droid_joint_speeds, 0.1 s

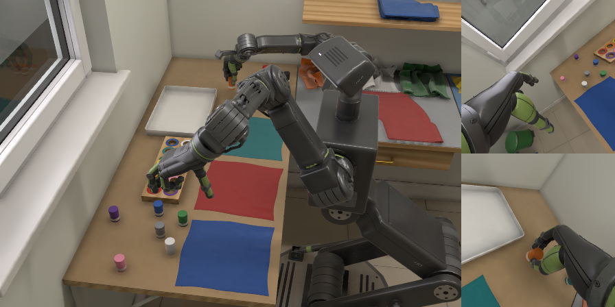R joints 106 77 -98 105 -121 90 -102, 470 -481 105, 1 0 -100, 61 -79 1, 21, tips 15 28 124, 24 63 126, 6 65 125, -10 42 56, -22 42 51. L joints 146 -5 86 82 -109 -98 -79, 349 474 393, 0 0 -100, -100 0 0, 96, tips 15 12 123, 23 -106 124, 6 -106 125, -10 -40 66, -22 -39 60. Torso joints 222. Base. Camera 52 1250 1141, 19 -76 -62, -97 -23 -1

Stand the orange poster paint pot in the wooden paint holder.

[-0.08, -0.36, 0.08, 0.15, 0.08, -0.05, 0.01, 0.93, 0.000, 0.000, 0.000, 0.000, 0.000, 0.000, 0.000, 0.000, 0.000, 0.000, 0.000, 0.000, 0.000, 0.000, 0.000, 0.00, 0.00, 0.00, 0.00, 0.00, 0.00, 0.00, 0.00, 0.000, 0.000, 0.000, 0.000, 0.000, 0.000, 0.000, 0.000, 0.000, 0.000, 0.000, 0.000, 0.000, 0.000, 0.000, 0.000, 0.000, 0.000, 0.00]
